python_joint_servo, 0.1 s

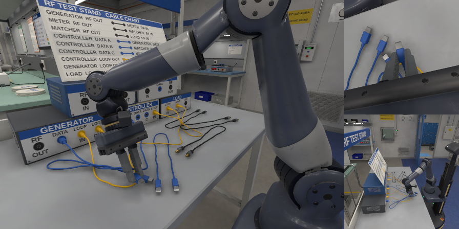R joints -30 33 80 12 90 -153, 375 232 45, -42 -1 -91, -1 100 -1, 14. Torso joints 376. Base. Camera 87 426 319, 63 -71 -33, -74 -67 2
arm.servo_j([-0.518, 0.572, 1.390, 0.202, 1.571, -2.678])
arm.gripper.move(0.014)
torso.move(0.376)
base.move(0.000, 0.000, 0.000)

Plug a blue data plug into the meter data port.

arm.servo_j([-0.458, 0.538, 1.349, 0.254, 1.614, -2.532])
arm.gripper.move(0.007)
